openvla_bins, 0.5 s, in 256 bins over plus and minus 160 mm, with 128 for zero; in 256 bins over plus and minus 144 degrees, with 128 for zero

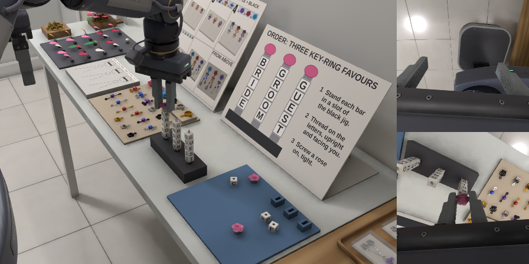R -74 -61 977, 0 83 56, -88 -27 39, 19. L -342 -130 880, 0 83 56, 42 51 -75, 110. Base. Camera 615, 0 -83 -56

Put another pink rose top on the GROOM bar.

149 122 107 128 111 117 73 128 128 128 128 128 128 255 128 128 128
